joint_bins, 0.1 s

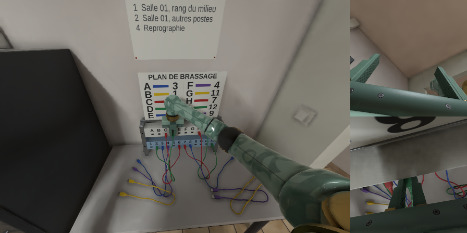R joints 68 24 -49 65 94 -124 91, 600 -245 1024, 10 -4 -99, -36 -93 0, 13. L joints -20 14 24 133 -143 -80 -82, 217 349 1302, 0 -14 99, -90 -44 -6, 110. Torso joints 408. Base. Head -25 32. Camera 122 -37 1468, 77 -36 -53, -42 -91 0

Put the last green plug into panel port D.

129 127 128 125 127 129 126 0 128 128 128 128 128 128 128 255 128 128 128 128 128 128
